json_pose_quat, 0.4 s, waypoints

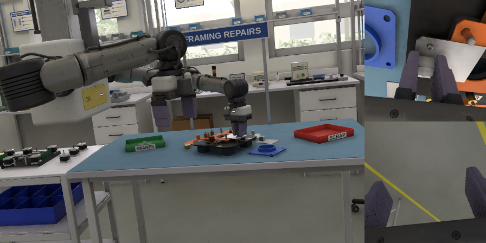R 470 -400 257, 0 0 -100, 47 88 0, 94. L 582 190 78, 0 0 -100, -85 52 0, 19. Base. Camera 677 -1312 412, -21 96 -18, 98 19 -12
{"right": {"position": [0.470, -0.400, 0.257], "rotation": [0.000, 0.243, 0.970, 0.002], "gripper": 0.094}, "left": {"position": [0.582, 0.190, 0.078], "rotation": [0.002, 0.489, -0.872, 0.000], "gripper": 0.019}, "base": [0.000, 0.000, 0.000]}

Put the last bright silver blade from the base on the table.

{"left": {"position": [0.582, 0.189, 0.100], "gripper": 0.000}}
